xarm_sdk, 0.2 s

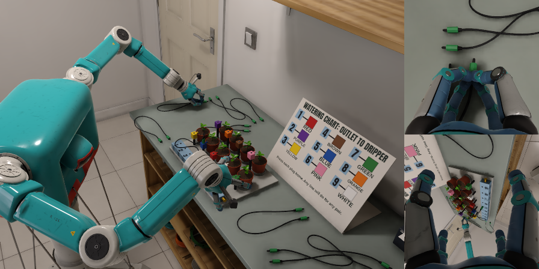R 604 -139 249, 25 60 -76, -96 24 -12, 126, tips 0 -73 123, 72 0 123, 0 72 123, -72 0 123. L 475 674 34, 63 29 -72, 76 -42 50, 1, tips 0 6 118, 5 0 118, 0 -8 120, -10 0 120. Base. Camera 603 -938 1003, -6 81 -59, 100 8 0
right.set_servo_cartesian([603.6, -139.0, 248.8, -170.9, 39.7, -98.3])
right.set_gripper_position(850)
right.move_thumb(0.0, -72.6, 123.2)
right.move_index(72.5, 0.0, 123.2)
right.move_middle(0.0, 72.4, 123.3)
right.move_ring(-72.4, 0.0, 123.3)
left.set_servo_cartesian([475.4, 674.1, 34.3, 145.3, -28.8, 79.8])
left.set_gripper_position(6)
left.move_thumb(0.0, 5.9, 118.1)
left.move_index(5.4, 0.0, 117.6)
left.move_middle(0.0, -8.4, 119.8)
left.move_ring(-9.9, 0.0, 119.7)
base.move(0.0, 0.0, 0.0)

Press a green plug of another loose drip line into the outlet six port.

right.set_servo_cartesian([603.6, -138.8, 248.6, -170.9, 39.7, -98.3])
right.move_thumb(0.0, -72.5, 123.2)
right.move_index(72.3, 0.0, 123.3)
right.move_middle(0.0, 72.3, 123.3)
right.move_ring(-72.3, 0.0, 123.3)
left.set_servo_cartesian([474.7, 674.9, 36.8, 145.4, -28.8, 79.8])
left.set_gripper_position(0)
left.move_thumb(0.0, 0.8, 115.7)
left.move_index(-5.6, 0.0, 111.6)
left.move_middle(0.0, 6.6, 110.8)
left.move_ring(6.1, 0.0, 110.6)
